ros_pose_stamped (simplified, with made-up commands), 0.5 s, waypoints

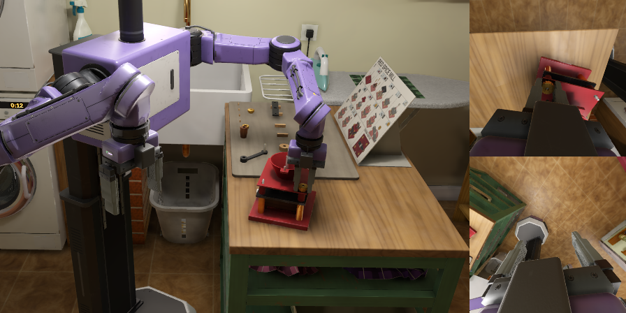R 352 -413 309, 0 0 -100, -21 -98 0, 94. L 531 75 126, 0 0 -100, -96 -28 0, 24. Base. Camera 873 -1079 851, -38 79 -48, 89 45 4
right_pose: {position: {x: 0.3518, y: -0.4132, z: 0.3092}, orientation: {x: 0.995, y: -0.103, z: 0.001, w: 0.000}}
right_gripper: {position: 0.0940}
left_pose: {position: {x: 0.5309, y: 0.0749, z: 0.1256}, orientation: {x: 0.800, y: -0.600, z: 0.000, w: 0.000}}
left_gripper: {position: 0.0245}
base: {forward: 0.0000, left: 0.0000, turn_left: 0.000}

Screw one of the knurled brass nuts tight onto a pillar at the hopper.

right_pose: {position: {x: 0.3516, y: -0.4136, z: 0.3090}, orientation: {x: 0.995, y: -0.104, z: 0.001, w: 0.000}}
left_pose: {position: {x: 0.5308, y: 0.0741, z: 0.1256}, orientation: {x: 0.317, y: -0.948, z: -0.001, w: 0.000}}
left_gripper: {position: 0.0210}
base: {forward: -0.0001, left: 0.0000, turn_left: 0.000}
